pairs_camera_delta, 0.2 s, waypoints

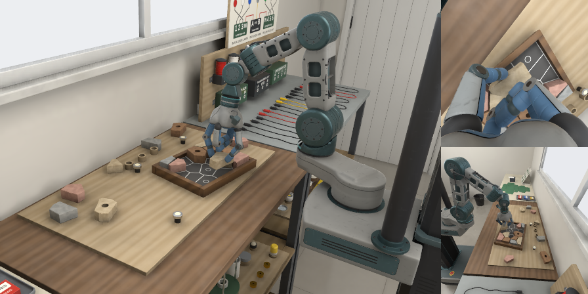R -2 24 1412, -18 95 24, -85 -27 46, 40, tips 0 -30 158, -23 0 97, 0 28 159, 15 0 130. Base. Camera 719, 6 -90 -42

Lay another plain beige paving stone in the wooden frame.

position x=+13 y=-2 z=+13 rotation rx=+0.2 ry=-3.2 rz=-1.5 grip=-15 thumb thumb_x=+0 thumb_y=+9 thumb_z=-3 index index_x=-1 index_y=+0 index_z=+2 middle middle_x=+0 middle_y=-15 middle_z=-6 ring ring_x=+3 ring_y=+0 ring_z=-3 | base forward=+0 left=+0 turn_left=+0.0
